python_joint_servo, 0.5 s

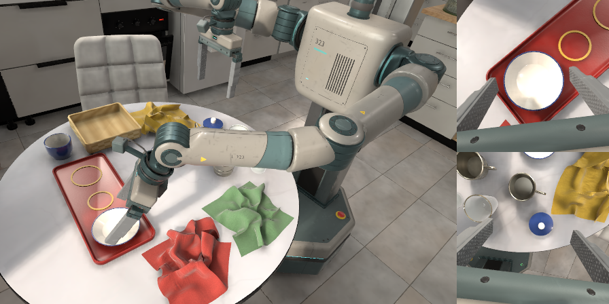R joints 99 47 -74 132 -73 102 -93, 436 -208 930, 3 0 -100, 0 -100 0, 128. L joints 85 4 -84 45 82 -60 0, 880 -40 794, 38 -32 -87, -64 -77 0, 117. Torso joints 539. Camera 1058 428 1409, -58 -50 -64, -72 69 11
right.servo_j([1.720, 0.824, -1.296, 2.307, -1.271, 1.780, -1.616])
right.gripper.move(0.128)
left.servo_j([1.485, 0.070, -1.458, 0.777, 1.432, -1.055, 0.006])
left.gripper.move(0.117)
torso.move(0.539)

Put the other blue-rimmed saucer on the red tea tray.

right.servo_j([1.661, 0.803, -1.325, 2.254, -1.461, 1.758, -1.685])
left.servo_j([1.557, 0.327, -1.481, 1.296, 1.394, -1.141, 0.286])
left.gripper.move(0.110)
